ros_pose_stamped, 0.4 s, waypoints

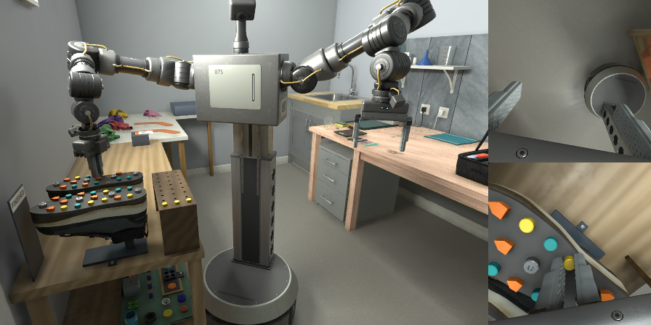R 529 -350 202, 0 0 -100, -100 -8 0, 13. L 366 516 328, 0 0 -100, 0 -100 0, 110. Base. Camera 1236 421 569, -89 -31 -34, -33 95 -1
right_pose: {position: {x: 0.5286, y: -0.3497, z: 0.2021}, orientation: {x: -0.734, y: 0.679, z: 0.001, w: 0.002}}
right_gripper: {position: 0.0130}
left_pose: {position: {x: 0.3661, y: 0.5158, z: 0.3284}, orientation: {x: 1.000, y: 0.000, z: 0.000, w: 0.000}}
left_gripper: {position: 0.1100}
base: {forward: 0.0000, left: 0.0000, turn_left: 0.000}

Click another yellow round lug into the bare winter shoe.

right_pose: {position: {x: 0.5290, y: -0.3500, z: 0.2000}, orientation: {x: -0.734, y: 0.679, z: -0.001, w: 0.002}}
right_gripper: {position: 0.0230}
left_pose: {position: {x: 0.3662, y: 0.5158, z: 0.3283}, orientation: {x: 1.000, y: 0.000, z: 0.000, w: 0.000}}
